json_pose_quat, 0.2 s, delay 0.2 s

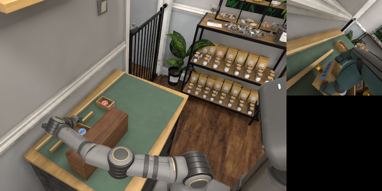R 652 -34 90, 8 -12 -99, 11 -99 12, 53, tips 13 6 105, 17 71 105, 4 72 105. Base. Camera 100 429 939, 29 -68 -68, -89 -45 7
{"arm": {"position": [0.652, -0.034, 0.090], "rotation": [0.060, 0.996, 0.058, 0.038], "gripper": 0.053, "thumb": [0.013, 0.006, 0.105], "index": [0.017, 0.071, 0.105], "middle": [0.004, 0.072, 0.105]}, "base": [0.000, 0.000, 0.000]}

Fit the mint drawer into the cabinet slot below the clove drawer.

{"arm": {"position": [0.640, -0.043, 0.089], "rotation": [0.061, 0.997, 0.005, 0.039], "gripper": 0.038, "thumb": [0.013, 0.030, 0.102], "index": [0.017, 0.056, 0.104], "middle": [0.004, 0.063, 0.104]}}
